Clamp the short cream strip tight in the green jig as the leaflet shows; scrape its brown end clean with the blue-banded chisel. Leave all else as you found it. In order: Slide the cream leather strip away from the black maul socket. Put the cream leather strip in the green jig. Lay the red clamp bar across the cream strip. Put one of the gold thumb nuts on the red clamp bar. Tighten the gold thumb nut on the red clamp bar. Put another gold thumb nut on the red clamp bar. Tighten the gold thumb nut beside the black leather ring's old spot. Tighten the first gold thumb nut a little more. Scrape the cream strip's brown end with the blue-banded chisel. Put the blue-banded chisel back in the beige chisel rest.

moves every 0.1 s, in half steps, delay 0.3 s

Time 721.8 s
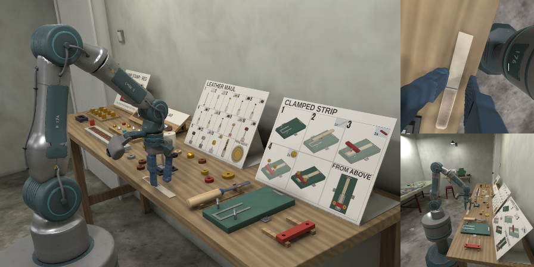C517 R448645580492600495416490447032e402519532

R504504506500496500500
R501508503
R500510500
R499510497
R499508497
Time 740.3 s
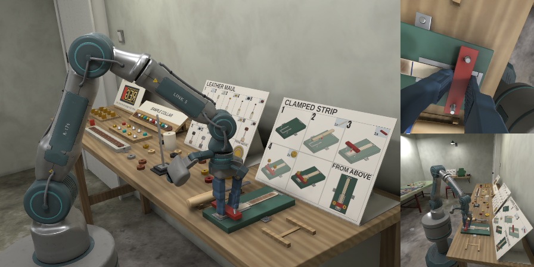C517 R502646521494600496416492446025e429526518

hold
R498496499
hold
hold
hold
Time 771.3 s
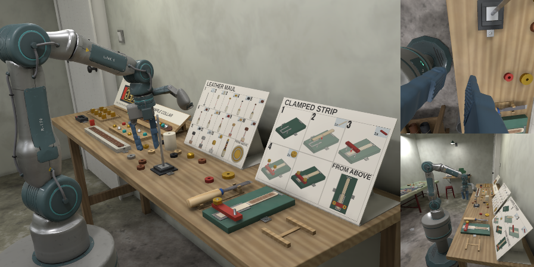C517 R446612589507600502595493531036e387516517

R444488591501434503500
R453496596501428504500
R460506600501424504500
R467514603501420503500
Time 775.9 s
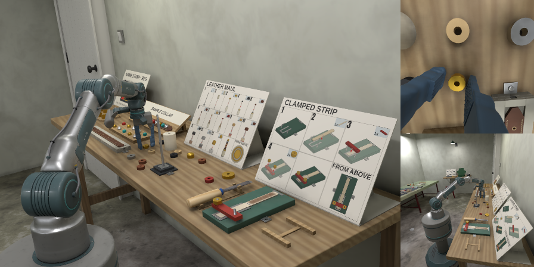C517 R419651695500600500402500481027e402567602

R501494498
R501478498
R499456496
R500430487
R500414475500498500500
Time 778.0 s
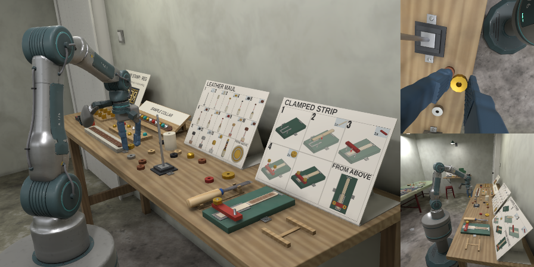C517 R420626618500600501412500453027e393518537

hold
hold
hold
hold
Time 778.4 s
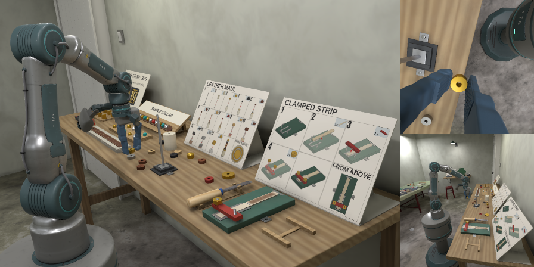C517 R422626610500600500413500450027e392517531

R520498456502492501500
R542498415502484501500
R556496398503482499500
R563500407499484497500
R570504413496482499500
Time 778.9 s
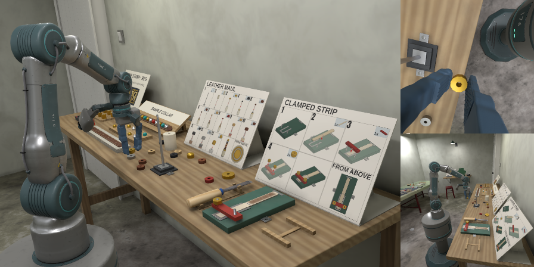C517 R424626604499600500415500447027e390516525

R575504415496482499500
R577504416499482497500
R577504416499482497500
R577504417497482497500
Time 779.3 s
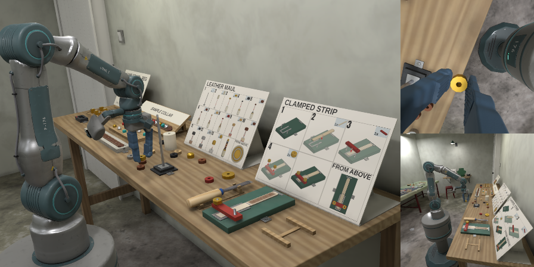C517 R439626585499600501423500436027e388516518

R579504418497482497500
R579502418499482497500
R577504416499482497500
R577504417497482497500
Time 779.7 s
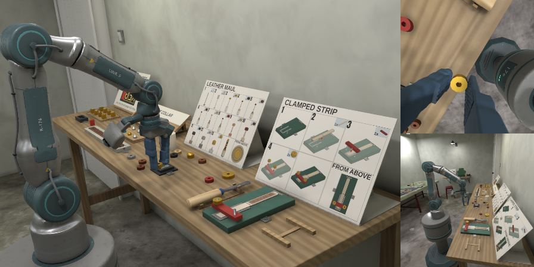C517 R455628567499600501433500426027e390516518

R579504418497480497500
R579504418497480497500
R577504416499482497500
R577504417499482497500
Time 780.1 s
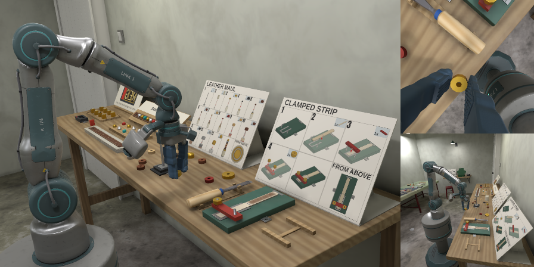C517 R474629548499600501446500416027e397517520

R577504417499482497500
R579504418497482497500
R579502418497482497500
R574504421498482499500
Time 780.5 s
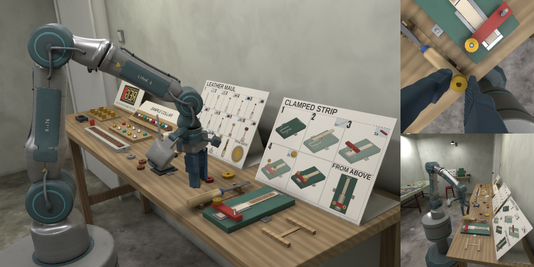C517 R491631530499600502458501409027e409519518

R565508428498484499500
R545522451499490497500
R522532476499494497500
R507522492
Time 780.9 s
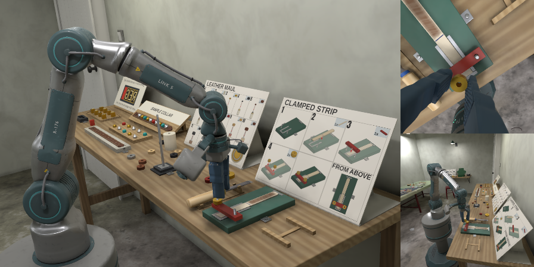C517 R507632514499600501470501405027e423523515

hold
hold
hold
hold
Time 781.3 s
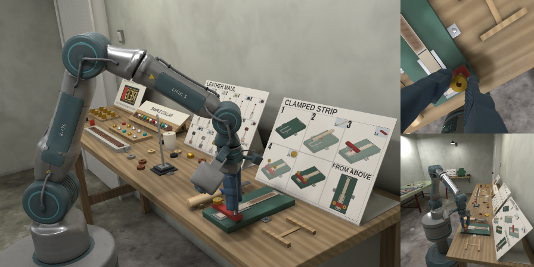C517 R510637511500600501472501404027e427525514

hold
R497498503
hold
R497498503
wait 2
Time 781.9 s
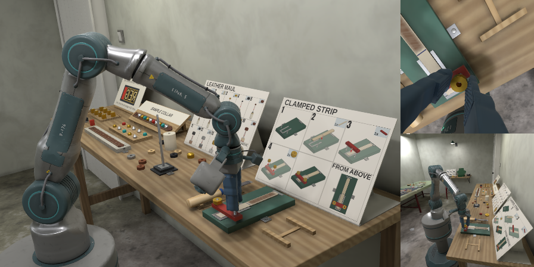C517 R510637511500600501472500404027e427525514

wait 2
R499498497
R499500497
R499502497
R498502499498500499500
R496502501
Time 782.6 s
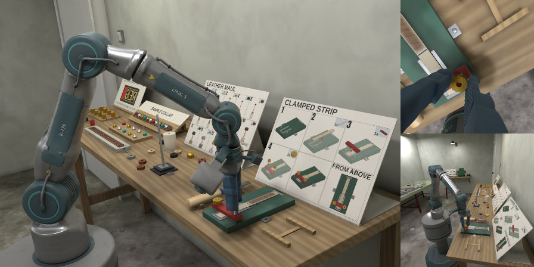C517 R510637511500600501472501404027e427525514

R496504501
R498504499
R498506499
R497504501
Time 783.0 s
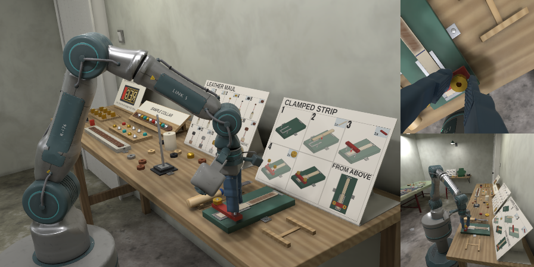C517 R510638511500600500472500404027e428525514

R497502501
R496502499
R496504499
R496504501
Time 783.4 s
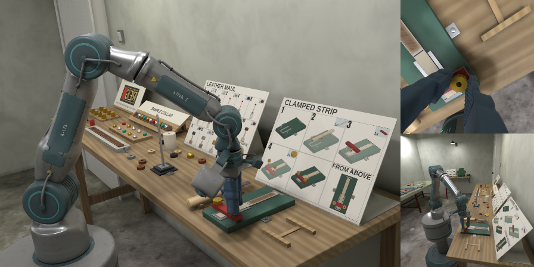C517 R510640511500600500472500404027e429525514

R497504501
R496504501
R496504501
R496506501
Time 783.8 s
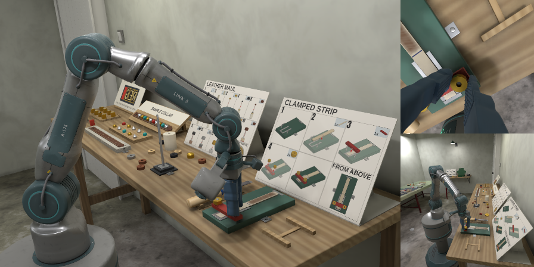C517 R510641511500600500472500404027e429526514

R498498499
hold
hold
hold
hold
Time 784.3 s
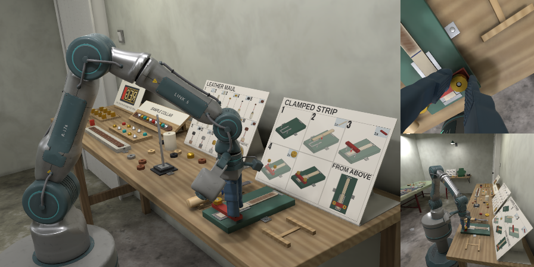C517 R510642511500600500472500404027e430526514

hold
R493498502500524500500
R491498503500550500500
R488498505502578501500
R487498506502598501500
R489498509502608501500
R490498512502610501500
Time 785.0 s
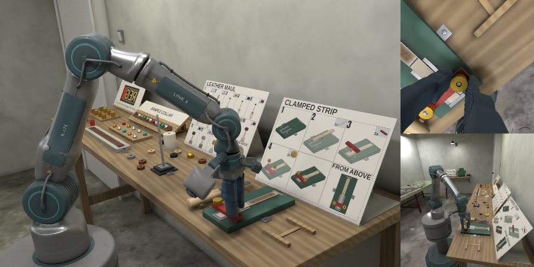C517 R509642511500600500441500419027e429525514

R492498512500612500500
R494498513500612500500
R498498512503610499500
R501498511503610499500
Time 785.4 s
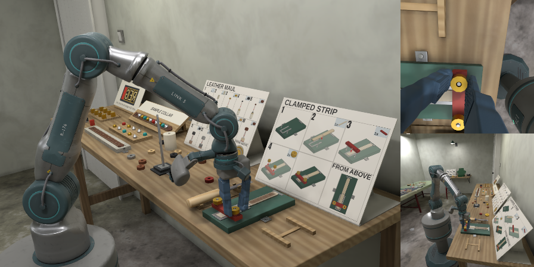C517 R508642514500600499401500488027e428525515

R503498509503610499500
R504498508501612498500
R506498506501612498500
R507498504501610498500
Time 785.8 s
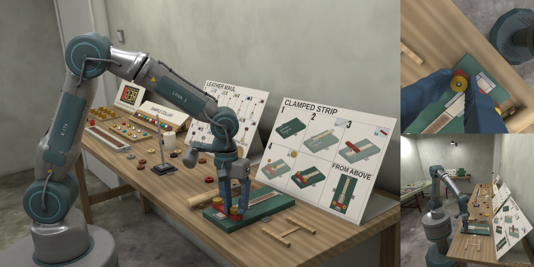C517 R508642516500600500424500565027e428525516

R508498501500610500500
R509498499500612500500
R508498496500612500500
R506498494499612497500
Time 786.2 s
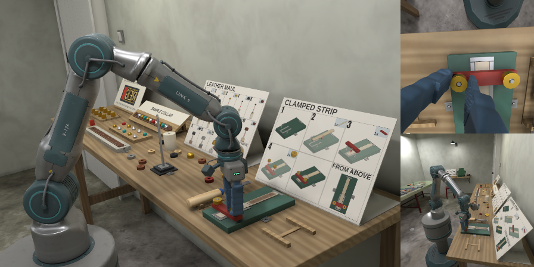C517 R511642518499600500497500600027e430526516

R505498491498612499500
R504498489500612500500
R502498488500610500500
R498498487497610501500
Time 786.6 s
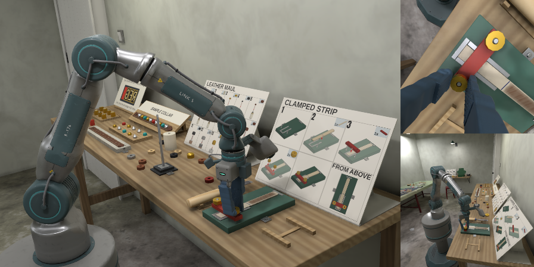C517 R513642516500600500579500561027e432527516

R496498486497612501500
R494498487499612502500
R491498489499610502500
R489498488499610502500
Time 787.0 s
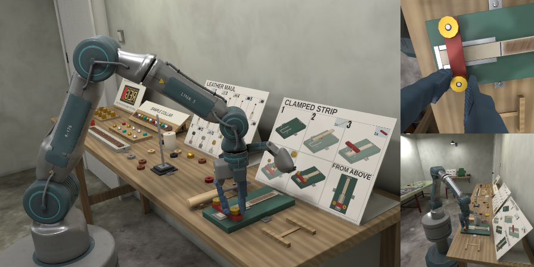C517 R514642514500600501600500492027e432527515

R486498491499610502500
R485498493499608502500
R487498496501588503500
R488498498501562503500
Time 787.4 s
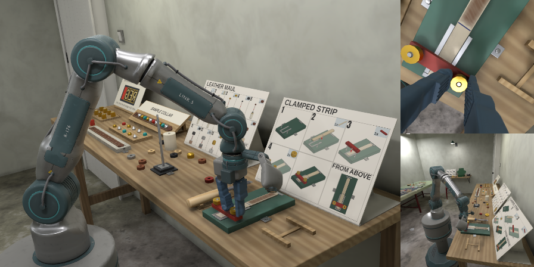C517 R513642511501600500553500415027e431527514

R492498499501534503500
R494498500
hold
hold
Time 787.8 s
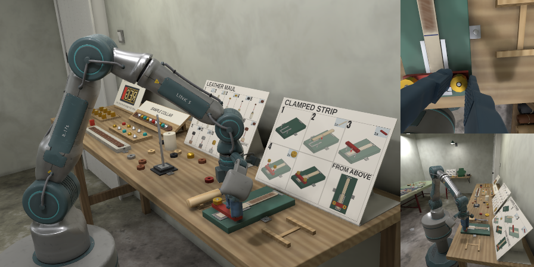C517 R512642511500600500517500401027e430526514

R497498497500492500510
R498498493500482500509
R501498496500460500500
R506498500500436500500
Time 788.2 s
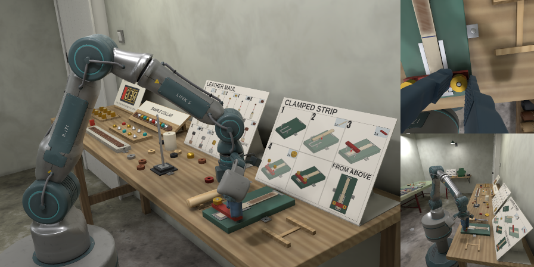C517 R512642511500600500518500402028e431526514

R508498507500414500500
R510498509499398497500
R508496513499390497500
R506496514499390497500
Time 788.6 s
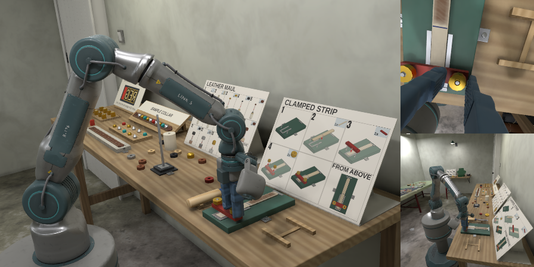C517 R513642511500600500558500419036e432527514

R503496516501390498500
R500496515501390496500
R495498515501390496500
R493498515501390496500
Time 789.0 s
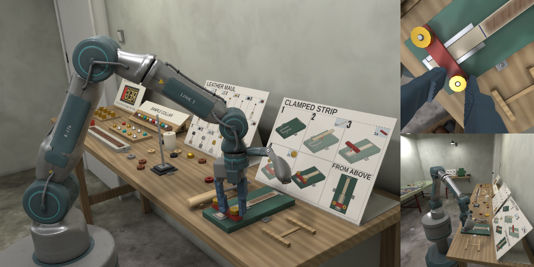C517 R515642514501600500599499488036e433527515

R491498514501390498500
R488496513503390499500
R484496510503390499500
R481498507503390499500
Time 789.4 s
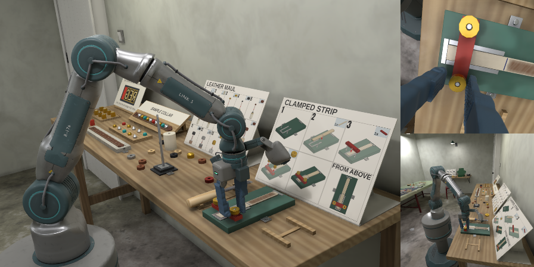C517 R514642517503600502576497565036e431527515

R480498504502390501500
R481498500502390501500
R482498496502390501500
R483498495502390501500
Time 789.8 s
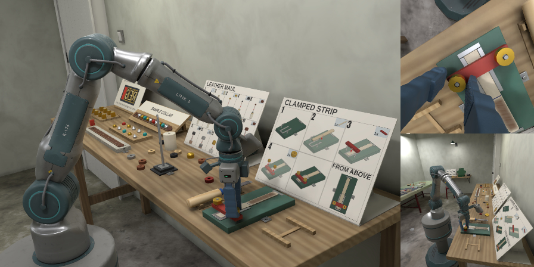C517 R511642518500600504503496600036e430526515

R484496491501390503500
R485496487501390503500
R488498486501390503500
R493498483499390502500
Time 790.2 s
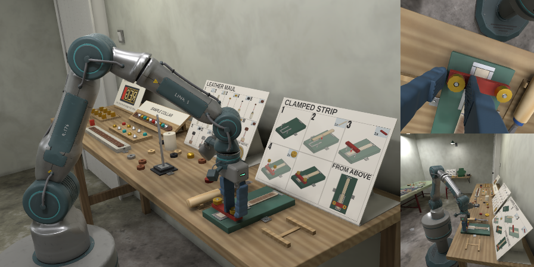C517 R508642517496600504429494570036e430526515

R495498484499390502500
R499498483499390502500
R503498484497390501500
R505498485497390501500
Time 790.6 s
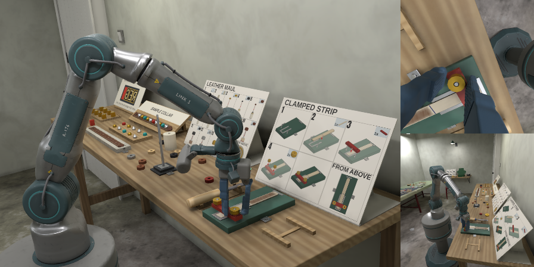C517 R506642514493600500400493495036e430526515

R508496488497390501500
R510496488498394499500
R511496493498406499500
R508498496498426499479
